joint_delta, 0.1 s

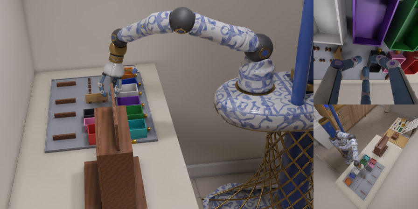R joints -11 61 -49 79 -114 -58 54, 651 -139 892, 25 11 -96, 31 93 19, 24, tips 0 -20 147, 17 10 147, -17 10 146. Torso joints 558. Base. Camera 634 1663 1871, -9 -86 -50, -99 12 -3

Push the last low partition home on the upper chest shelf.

R554541499410467499387500i500500500m500500500 B500500500
